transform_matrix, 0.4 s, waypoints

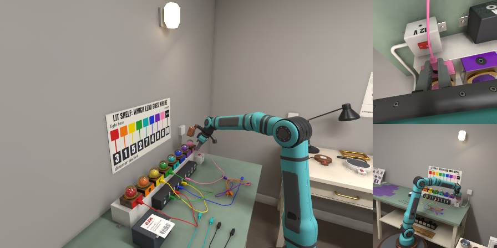R 793 -175 113, 42 12 -90, -28 96 0, 12. Camera 6 828 681, 64 -71 -29, -74 -67 1
matrix: -0.866 -0.276 0.417 0.793 -0.249 0.961 0.119 -0.175 -0.434 -0.001 -0.901 0.113; gripper: 0.012

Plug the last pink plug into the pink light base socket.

matrix: -0.864 -0.275 0.422 0.804 -0.248 0.962 0.118 -0.173 -0.438 -0.002 -0.899 0.113; gripper: 0.000
